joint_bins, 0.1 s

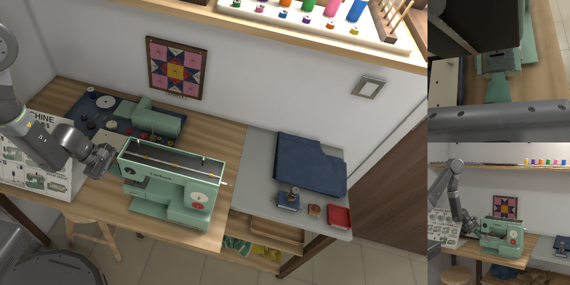R joints 33 50 120 -125 33 4, 414 -299 88, 13 -61 -78, -98 1 -17, 0. Torso joints 526. Base. Camera -12 -621 892, 64 5 -77, 22 -97 12

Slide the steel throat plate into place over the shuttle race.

127 128 128 130 129 126 0 128 128 128 128
